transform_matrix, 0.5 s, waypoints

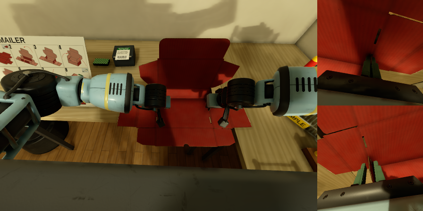R 507 -219 852, 41 1 -91, -3 100 0, 22. L 518 27 818, 44 2 -90, -4 100 0, 3. Base. Head 2 56. Camera 168 3 1334, 57 2 -82, 4 -100 0
right matrix: -0.910 -0.028 0.414 0.507 -0.026 1.000 0.010 -0.219 -0.414 -0.001 -0.910 0.852; gripper: 0.022
left matrix: -0.897 -0.039 0.441 0.518 -0.035 0.999 0.018 0.027 -0.442 0.001 -0.897 0.818; gripper: 0.003
base: 0.000 0.000 0.000
head: 0.039 0.971

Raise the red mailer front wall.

right matrix: -0.967 0.034 0.253 0.420 0.056 0.995 0.081 -0.210 -0.249 0.092 -0.964 0.872; gripper: 0.007
left matrix: -0.900 -0.033 0.434 0.517 -0.028 0.999 0.020 0.027 -0.435 0.006 -0.900 0.808; gripper: 0.004
base: 0.000 -0.001 0.000
head: 0.032 0.963
